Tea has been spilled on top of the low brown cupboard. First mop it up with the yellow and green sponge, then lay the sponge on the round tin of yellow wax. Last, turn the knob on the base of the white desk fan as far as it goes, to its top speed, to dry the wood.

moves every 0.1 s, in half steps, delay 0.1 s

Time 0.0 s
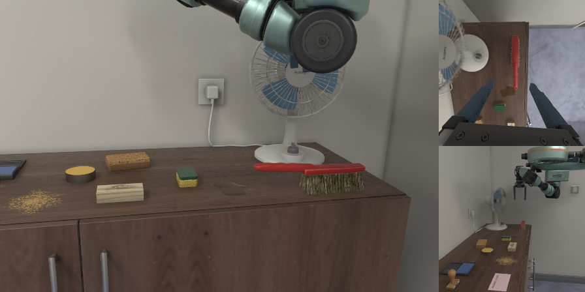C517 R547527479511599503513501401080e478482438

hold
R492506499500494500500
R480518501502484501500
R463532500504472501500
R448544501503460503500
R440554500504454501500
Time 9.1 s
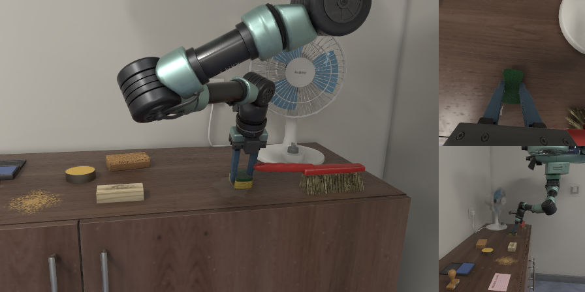C517 R517596484492594533597500524029e474530405

R483472495498492499500
R463462500500486500500
R444464501500476500500
R430472502500470500500
R441480502500474500500
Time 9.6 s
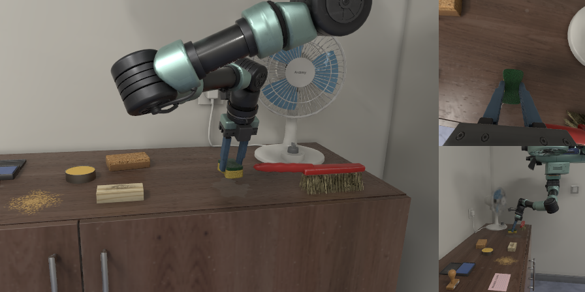C517 R507588483487594531593500538029e473527401

R459486501500482500500
R480494501500490500500
R493498501
Re504506500
R500500500
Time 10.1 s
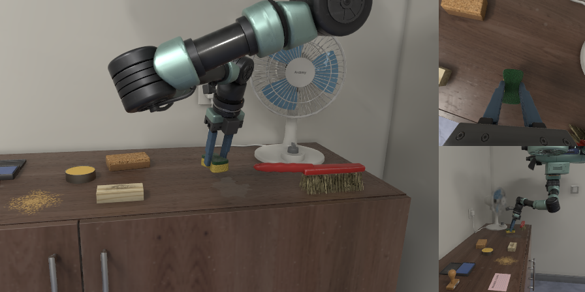C517 R499585483484594530588500548029e473525399

hold
hold
hold
R480500501
R454500501
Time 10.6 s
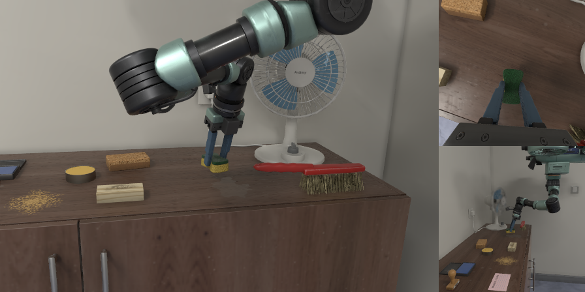C517 R499585483484594530588500548029e473526399

R428498503
R406496503500498500500
R397496504
R395496503
R393498503
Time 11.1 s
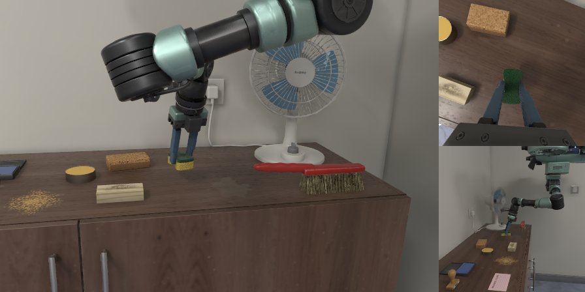C517 R476584484484594529587500549029e472521392

R393498504502498501500
R393496504
R395496505499498502500
R393496504
R395498503
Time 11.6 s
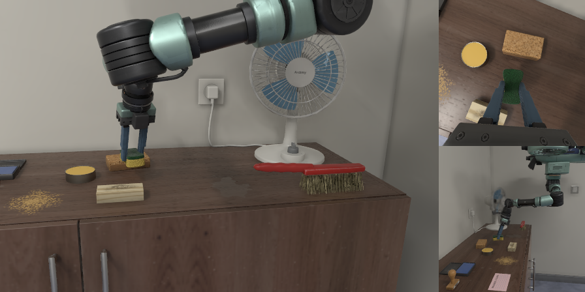C517 R446584486483594529587500550029e471516393

R395498503
R397498504502498501500
R413512502
R433526501
R459532501
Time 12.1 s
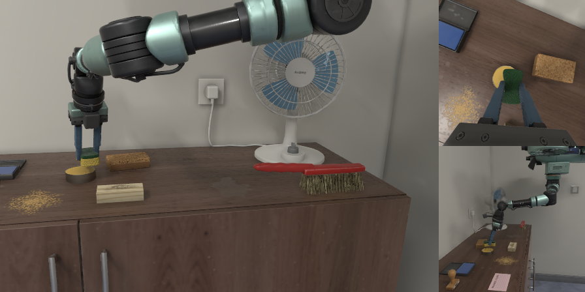C517 R419585487484594529586499551029e469514403

R480532501
R494520500
hold
hold
hold
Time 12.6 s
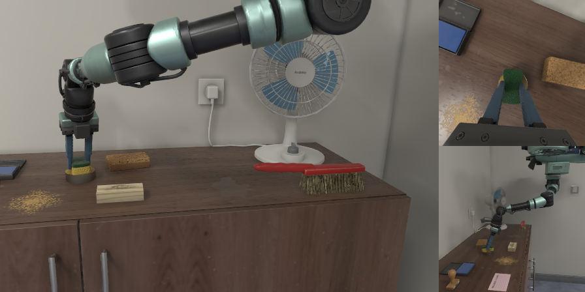C517 R415590487483594530586500551029e469517408

R500500500498498499529
hold
R500500500500500500500
hold
hold
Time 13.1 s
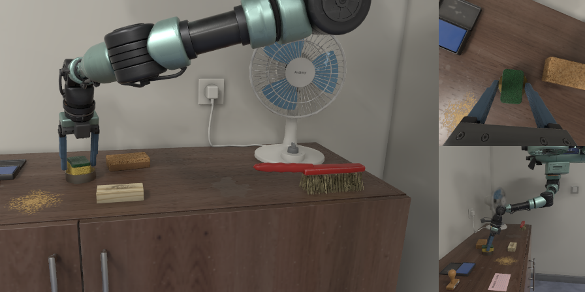C517 R415590487483594529586500551058e469517408

hold
hold
hold
R504482495
R506466490502500501500
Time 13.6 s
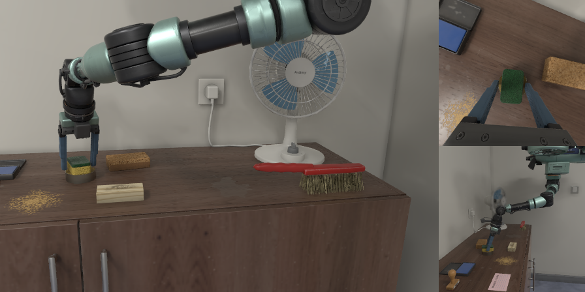C517 R415590487483594529586500551058e469517408

R504468491509504506500
R503480499517508511500e509516452
R503486508528510516500e521536437
R506486513539512520500
R511484515544512524500
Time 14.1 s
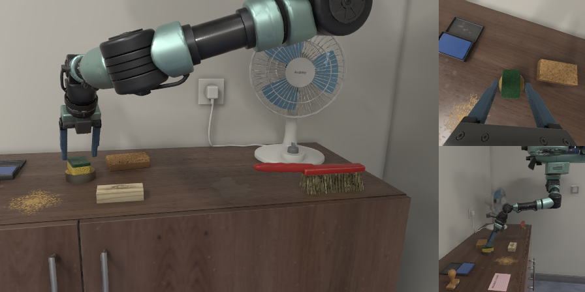C517 R416583486476586546589500546058e471519396

R517484516544512524500
R520482519545512522500
R524480520548510521488
R532478522548510521500
R540478523546508520500
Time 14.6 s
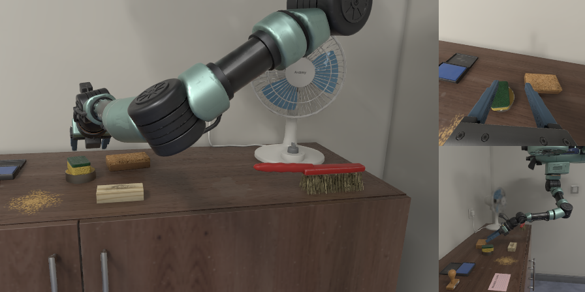C517 R422578491468551580593502537052e484535380

R544480524543508517500
R546480525541508516500
R560478528541508516500
R581476535541510516500
R593476537537510515500
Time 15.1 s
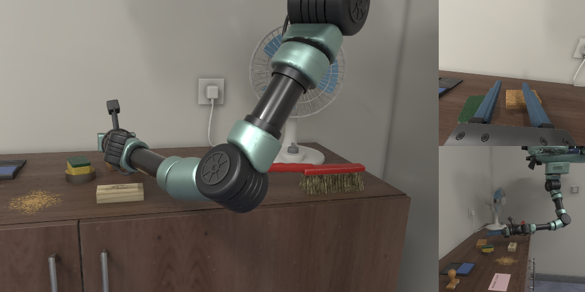C517 R437572498469510595595502531046e507558383

R598478539528510511500
R600482540517510507500
R599488537507510503500e521498474
R601498534500508500500e495484448
R603504533493506497500e487482447
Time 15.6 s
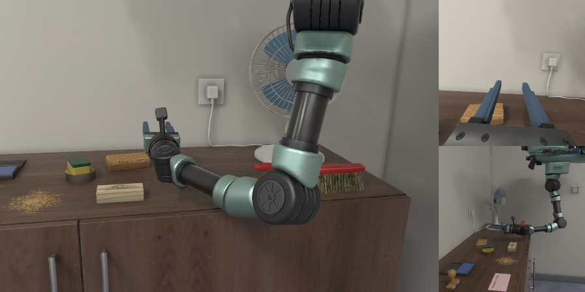C517 R464567509477490597597504524046e528568392

R602506530487504495500
R600508529483502495500
R597508526483498495500
R594506523481494494500
R591510519479490494500
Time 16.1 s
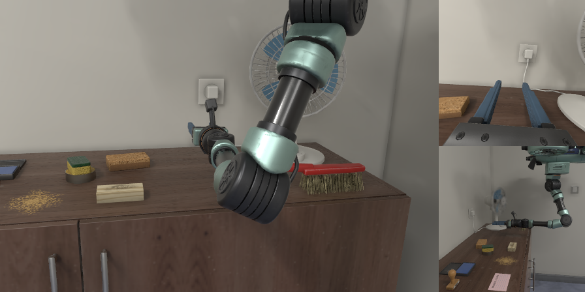C517 R492569516477504597597502523046e514559379

R594514518477488493500e466500553
R597518517477484493500e512530563
R597518515477482493500e532544575
R594518512480478492500e544546589
R593520509482472491500e563544596
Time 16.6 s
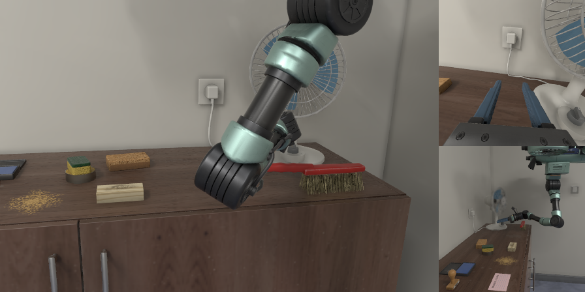C517 R519573521465526590593502535046e505560394

R592520507484468491500e594542594
R593518505488464491500e631538576
R588518501492462493500e661528549
R579520495493464495500
R574520493497464497500
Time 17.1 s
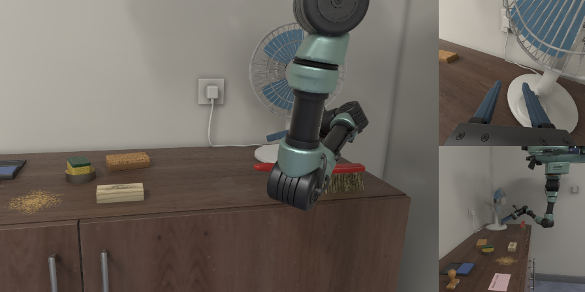C517 R544578522441539571577501564046e536571416

R573518495501462498500
R575516496502460501500
R564508497502466501500
R541502499502478501500
R520502499502488501500
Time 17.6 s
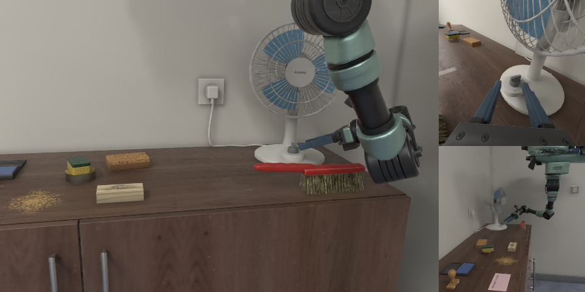C517 R562582521421540547551501586046e579560422

R507502499
hold
R500500500
R499500502
R490504509e494502510
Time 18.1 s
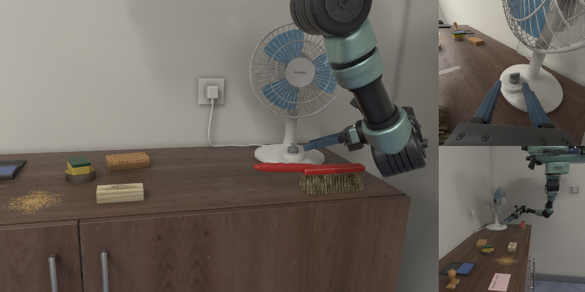C517 R564582521419539544548500588046e583557424

R479510520500498500500e493498519
R467516528500496500500e496496526
R460520531500496500500
R464518526
R472514517
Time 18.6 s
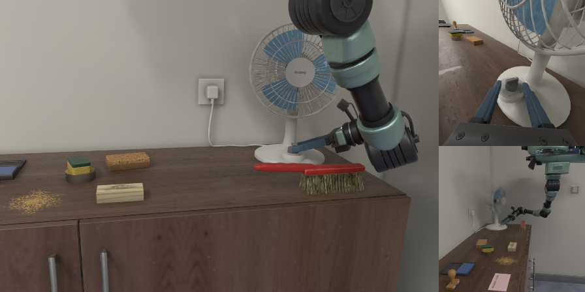C517 R556586527418539542545500589046e581557429

R484508507
R495502502
hold
R499502502500498500460
R500502500500498500460
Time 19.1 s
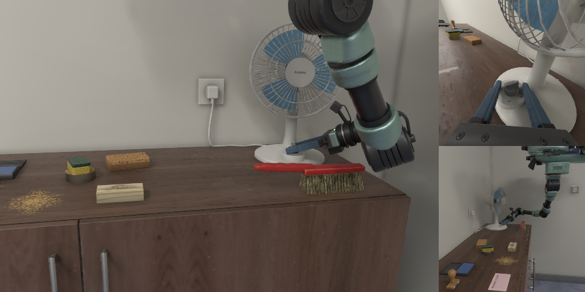C517 R553587529418539542546500589046e580557431

R498500499500500500460
R501500503
hold
hold
R501500503500510500500
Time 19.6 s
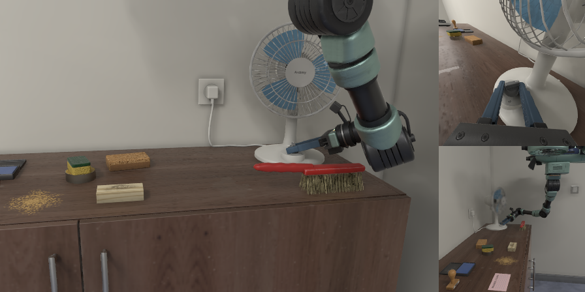C517 R553587528418539542545500589031e580557431

R501502503500522500500
R500502504500530500500
R500502504500534500500
R501502503500536500500
R501502503500538500500
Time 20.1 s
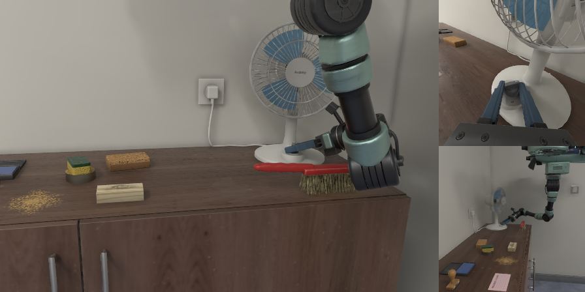C517 R553587529431540560566500575031e572564422

R501502503500538500500
R501502503502536501500
R501502503502536501500
R500500504500536500500e383500503
R500500504500536500500
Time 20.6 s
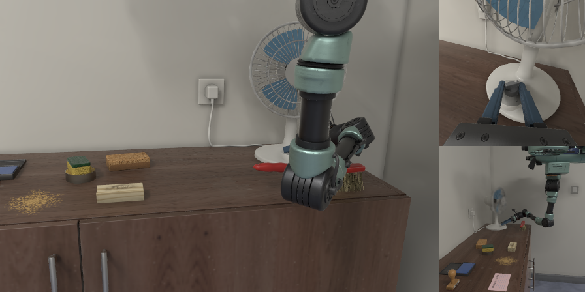C517 R554587530460540583590500544031e536571417

R500500504502536501500
R501500503502536501500
R499500502502536501500e416474494
R499500502502534501500
R499500502500534500500
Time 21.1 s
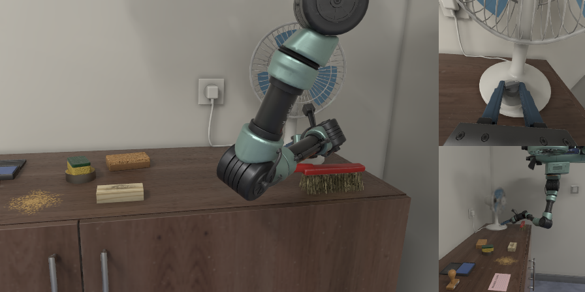C517 R555587530488540591599500513031e514566416

R499500502500536500500
R499500502502536501500
R499500502502536501500
R499500502500534500500e442448511
R499500502500534500500
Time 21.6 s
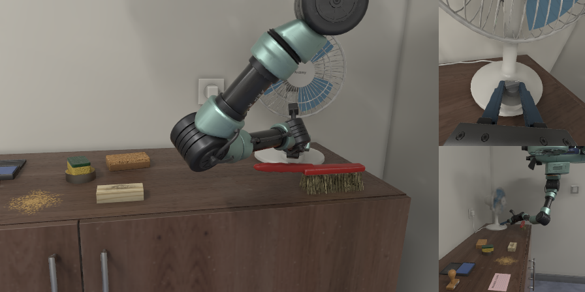C517 R556587530521539590597500478031e493554418

R499500502500536500500
R497500501502536501500
R497500503502534501500
R497500503500534500500
R497500503499534502500
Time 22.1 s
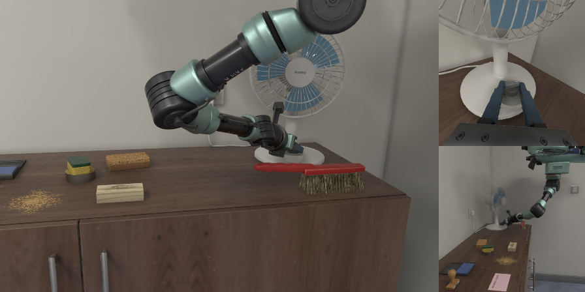C517 R557587529551539577584500445031e480537425

R497500503499534502500
R497500503500534500500
R497500503500534500500
R497500503499534502500
R497500503499526502500
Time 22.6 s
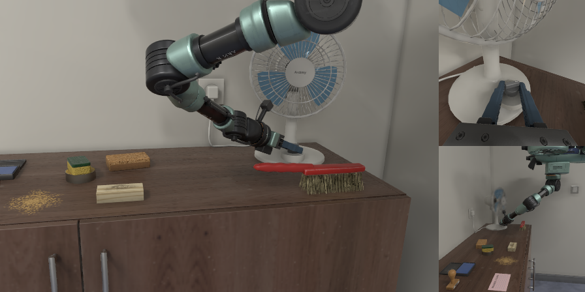C517 R558587528575539554559499419031e477524437

R494500504502518501500
R494500504502512501500
hold
hold
R494500504500498500515
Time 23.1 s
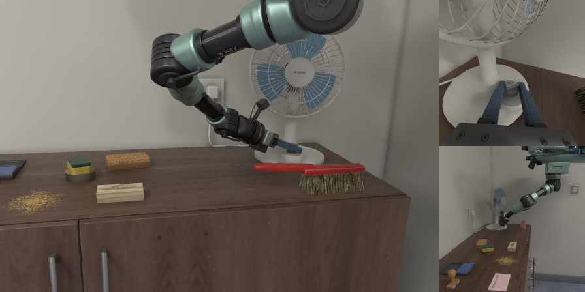C517 R558587528581539544548500412031e479522443

hold
hold
hold
hold
hold
